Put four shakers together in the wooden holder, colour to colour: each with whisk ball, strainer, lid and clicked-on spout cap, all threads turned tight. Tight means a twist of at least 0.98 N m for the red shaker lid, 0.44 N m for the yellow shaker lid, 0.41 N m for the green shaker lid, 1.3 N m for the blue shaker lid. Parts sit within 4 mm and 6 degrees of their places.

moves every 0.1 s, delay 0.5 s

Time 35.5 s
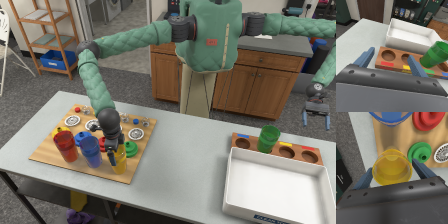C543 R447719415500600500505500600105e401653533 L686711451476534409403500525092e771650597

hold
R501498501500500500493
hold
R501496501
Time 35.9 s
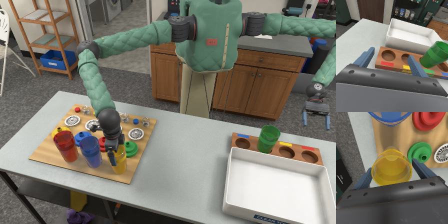C543 R447719415500600500505500600099e401653533 L686711451476534409403500525092e771650597

R500488501
R501477502
R504463502
R509456502e505489492 Le499501493
R521456503
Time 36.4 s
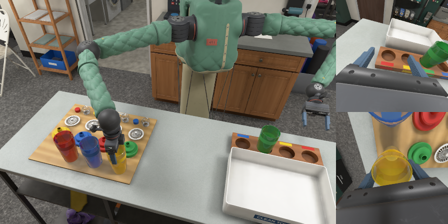C543 R447718415500600501505499600085e401653533 L686711451476534409403500525092e771650597

R533462505
R543472506
R549481506500499500500
R552487506e517495475
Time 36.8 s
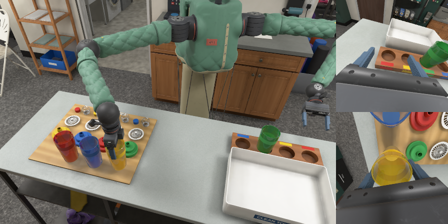C543 R449705415500600500505500600085e401650533 L686711451476534409403500525092e771650597

R552490507e518495474
R552491508e518497475
R552492507500499500500e521497472
R551493507e522497472
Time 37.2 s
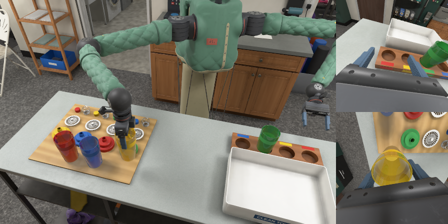C543 R466693417500600500504500600085e404647528 L687711451476534409403500525092e771650597

R552492507e523497472
R552492507e525498471
R553493507500499499500e527498470
R552493506e528497471
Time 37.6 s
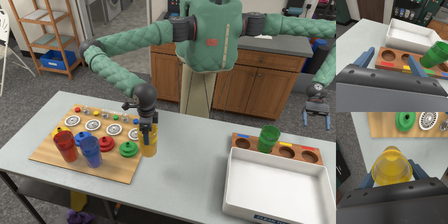C543 R489690419500600500503500600085e411645519 L686711451476534409403500525092e771651597

R551493507e530496471
R551492507500499500500e533497470
R552491507e535495470
R552492507
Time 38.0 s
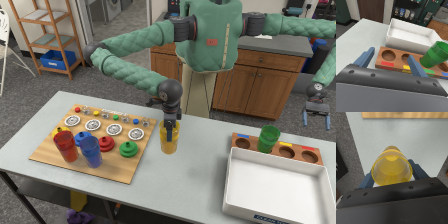C543 R512687422500600500503500600085e420644508 L687711451476534409403500525092e771650597

R551493507
R552493507
R551493507500499500500
R551492506e542494475
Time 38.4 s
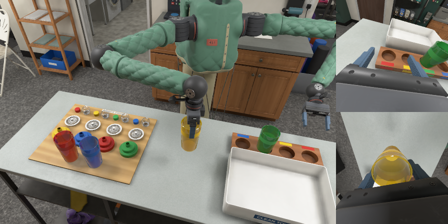C543 R535685424500600500501500600085e432641497 L687711451476534409403500525092e771651597

R551492506
R551492507499499499500
R550493507
R549492506
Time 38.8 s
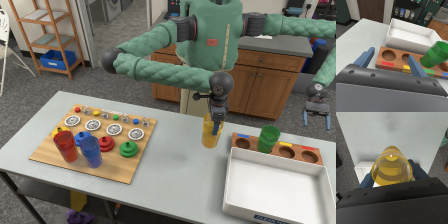C543 R558682427499600501501499600085e447639486 L687711451476534409403500525092e771651597

R551492507
R550493507500499500500e549495484
R550493507
R550492507
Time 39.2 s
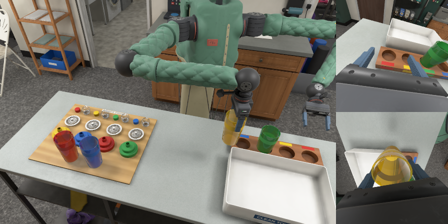C543 R580680429500600500500500600085e464636478 L687711451476534409403500525092e771651597

R550492507
R551492507
R550492507
R549493506500499499500
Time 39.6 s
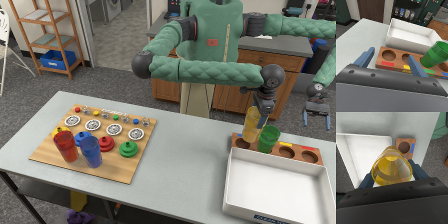C543 R604677431500600500499500600085e484633471 L687711451476534409403500525092e771650597

R550496506
R548502506499499500500
R545510507
R534521506
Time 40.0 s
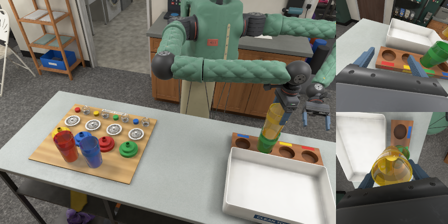C543 R626674434499600501499499600085e505632467 L687711451476534409403500525092e771650597

R521532503
R508541501e516523499
R502546501
R499542502
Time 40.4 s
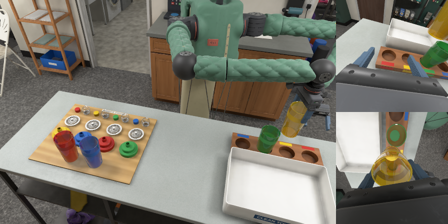C543 R649676436499600500497500600085e526632467 L687711451476534409403500525092e771650597

R498535502
R499524502
R499515501
R499506501
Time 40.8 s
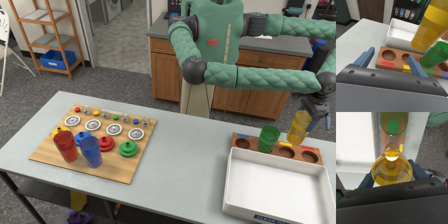C543 R655694436500600500497500600085e531640466 L687711451476534409403500525092e771650597

hold
hold
hold
hold
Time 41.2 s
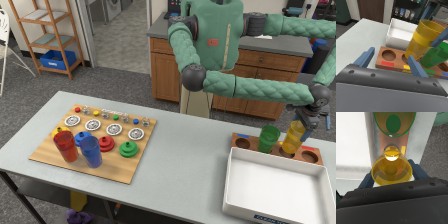C543 R655706436500600500497500600085e531646466 L687711451476534409403500525092e771650597

hold
R498498502
R497499502
R497498501
hold
R498498501
hold
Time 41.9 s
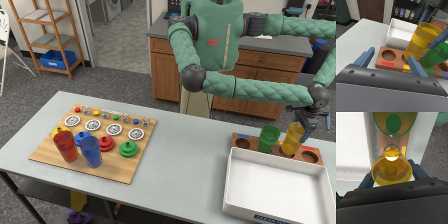C543 R655707436500600500497500600085e531647466 L687711451476534409403500525092e771650597

R499502501
R499510501
R499517501
R499520501
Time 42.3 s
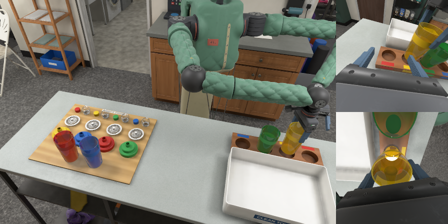C543 R654707436500600500497500600085e530647466 L687711451476534409403500525092e771650597

R499519501
R499517501
R498511501
R498503501
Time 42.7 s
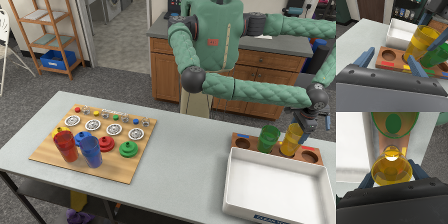C543 R654712437500600500497500600085e530649466 L687711451476534409403500525092e771650597

hold
hold
R499499501500500500512
hold
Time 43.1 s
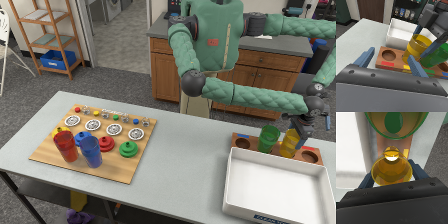C543 R654719436500600500497500600085e531654466 L687711451476534409403500525092e771650597

hold
hold
hold
R499490501
R498480501
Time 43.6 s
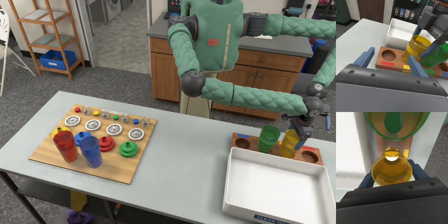C543 R654719436500600500497500600089e531654466 L687711451476534409403500525092e771650597

R496470501
R493464501
R482468500
R467476499500500500508
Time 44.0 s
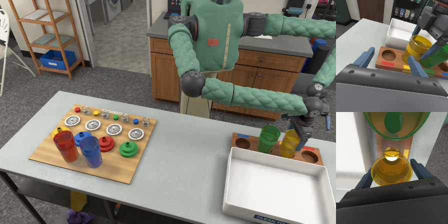C543 R654718436500600500497500600097e531653466 L687711451476534409403500525092e771650597

R455486498
R449493497
R446497497
R448498499500499500500
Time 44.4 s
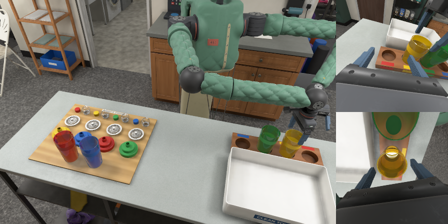C543 R651705436500600500497500600097e526646465 L687711451476534409403500525092e771650597

R448498499
R448498498e459501507
R447498498e461501508
R446498498e460501510
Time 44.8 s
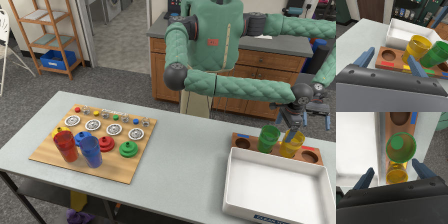C543 R630702435500600500497500600105e506645466 L687711451476534409403500525092e771650597

R445498498501499500500
R446498497
R446498497
R446499498
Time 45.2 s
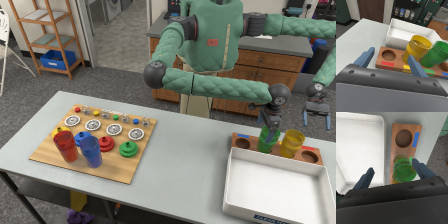C543 R607702434500600500497500600105e485644469 L687711451476534409403500525092e771650597

R446498498
R447498498500499501500e466500518
R447498498
R448498498
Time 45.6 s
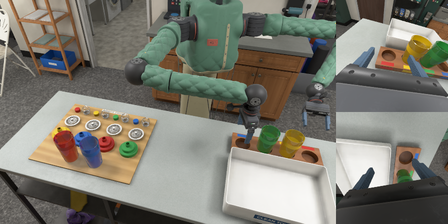C543 R584701433500600500496500600105e464645477 L687711451476534409403500525092e771650597

R446498497500500500500
R447499498
R445499498500499500500e469503524
R447499498e473499523
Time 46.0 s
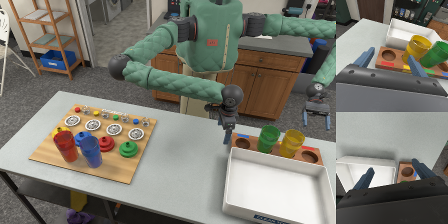C543 R561701432500600500495500600105e446645486 L687711451476534409403500525092e771651598

R447498498
R447499498
R447498497
R448498498
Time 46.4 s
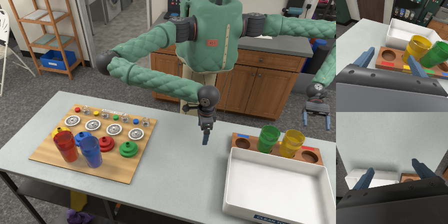C543 R538701430500600500494500600105e430646498 L687711451476534409403500525092e771651598

R448498498500499500500
R447498498e482499523
R447498498 Le498498491
R447498498
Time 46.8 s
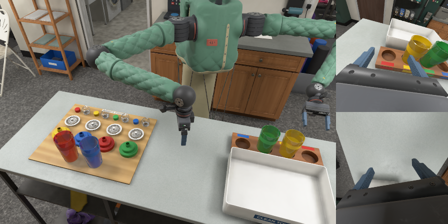C543 R514701429500600500494500600105e417647511 L687711451476534409403500525092e771651597

R447498498
R448500498
R448497497
R448497498500499501500
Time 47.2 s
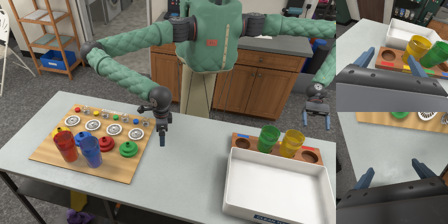C543 R491701428500600500493500600105e407647523 L687711451476534409403500525092e771651597

R448498499
R447498499
R447498498
R449498498
